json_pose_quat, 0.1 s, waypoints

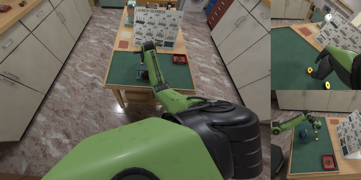R 653 -240 69, 0 0 -100, 97 -24 0, 18, tips 15 24 124, 16 70 125, 6 44 74, -10 40 65. Base. Camera 110 -18 639, 43 -13 -89, -29 -96 0
{"arm": {"position": [0.653, -0.240, 0.069], "rotation": [0.000, -0.787, -0.617, 0.001], "gripper": 0.018, "thumb": [0.015, 0.024, 0.124], "index": [0.016, 0.070, 0.125], "middle": [0.006, 0.044, 0.074], "ring": [-0.010, 0.040, 0.065]}, "base": [0.000, 0.000, 0.000]}

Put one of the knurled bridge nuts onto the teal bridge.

{"arm": {"rotation": [0.001, -0.787, -0.617, 0.003], "gripper": 0.023, "thumb": [0.014, 0.020, 0.124], "index": [0.016, 0.073, 0.125], "middle": [0.006, 0.044, 0.075], "ring": [-0.010, 0.040, 0.066]}}
